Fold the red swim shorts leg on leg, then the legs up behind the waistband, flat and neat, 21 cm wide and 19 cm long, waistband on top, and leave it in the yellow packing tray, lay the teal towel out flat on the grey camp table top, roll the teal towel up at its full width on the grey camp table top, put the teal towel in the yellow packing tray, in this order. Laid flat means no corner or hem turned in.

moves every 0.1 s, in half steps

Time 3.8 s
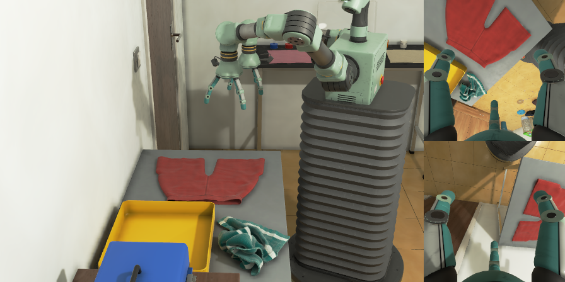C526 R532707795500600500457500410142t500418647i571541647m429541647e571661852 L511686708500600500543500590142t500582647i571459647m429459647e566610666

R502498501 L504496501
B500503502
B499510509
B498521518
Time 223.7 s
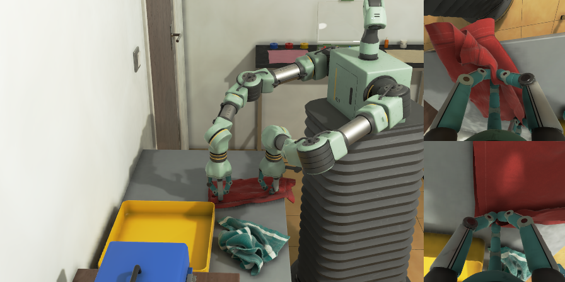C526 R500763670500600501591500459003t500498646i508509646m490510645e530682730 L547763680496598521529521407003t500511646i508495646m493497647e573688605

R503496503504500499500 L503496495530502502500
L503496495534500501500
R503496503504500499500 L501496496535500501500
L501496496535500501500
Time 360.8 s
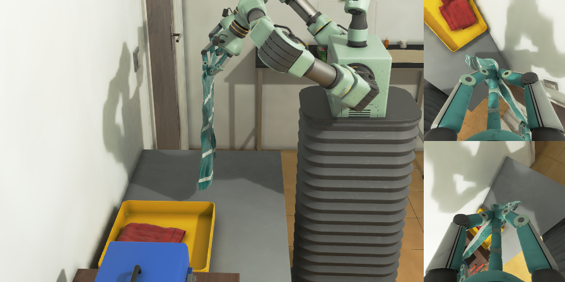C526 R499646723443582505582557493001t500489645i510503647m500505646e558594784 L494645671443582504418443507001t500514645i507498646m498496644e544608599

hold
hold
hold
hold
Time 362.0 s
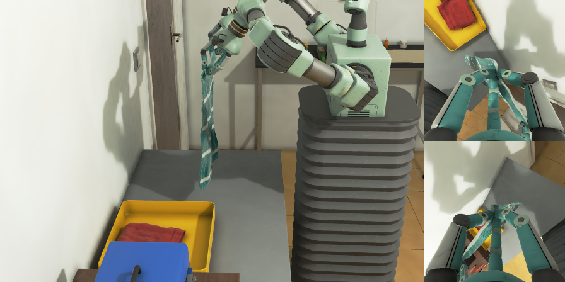C526 R499645723443582505582557493001t500489645i510503647m500505646e557594786 L494645671443582505418443506001t500514645i507498646m498496644e543608601

hold
hold
hold
hold
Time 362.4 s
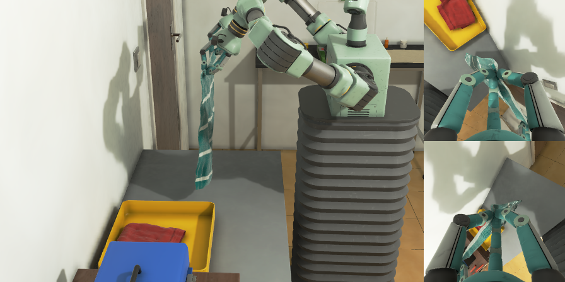C526 R498645723443582505582557493001t500489645i510503647m500505646e557594786 L494645671443582505418443507001t500514645i507498646m498496644e543608601

hold
hold
hold
hold
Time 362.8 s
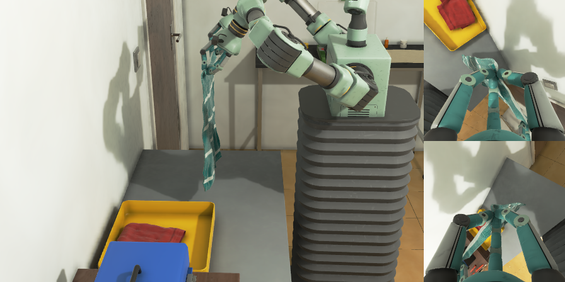C526 R499645723443582505582557493001t500489645i510503647m500505646e557594786 L494645671443582505418443507001t500514645i507498646m498496644e543608601

hold
hold
hold
hold
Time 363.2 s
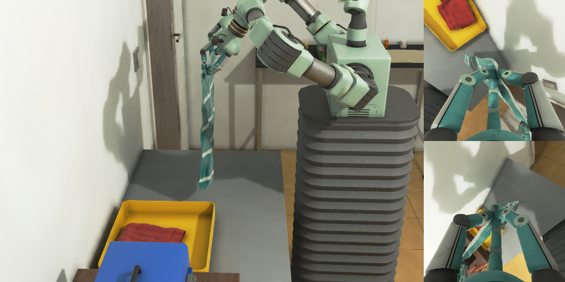C526 R499645723443582505582557493001t500489645i510503647m500505646e557594786 L494645671443582505418443507001t500514645i507498646m498496644e543608601

hold
hold
hold
hold
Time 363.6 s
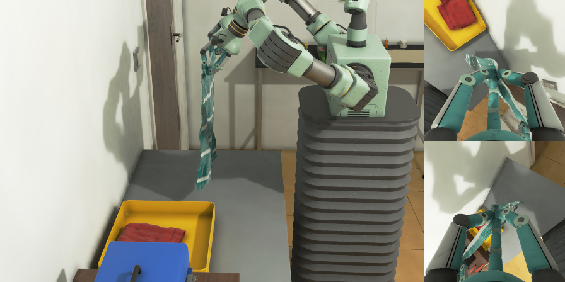C526 R499645723443582505582557493001t500489645i510503647m500505646e557594786 L494645671443582505418443507001t500514645i507498646m498496644e543608601

hold
hold
hold
hold
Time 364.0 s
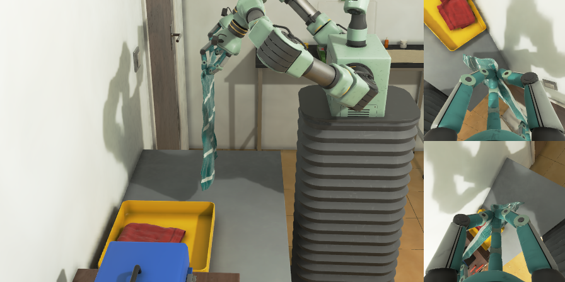C526 R499645723443582505582557493001t500489645i510503647m500505646e557594786 L494645671443582505418443507001t500514645i507498646m498496644e543608601

hold
hold
hold
hold
